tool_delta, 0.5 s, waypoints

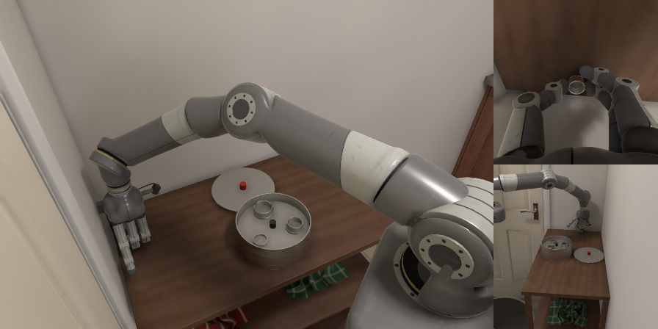R -363 831 692, -6 100 -3, 47 0 -88, 26, tips 0 -24 175, 30 15 175, 0 25 178, -30 120 161. Base. Camera 870, -3 64 76, 100 4 0

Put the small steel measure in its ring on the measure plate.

R575554448500500500485t500512496i500495498m500484495r500489509 B500500500
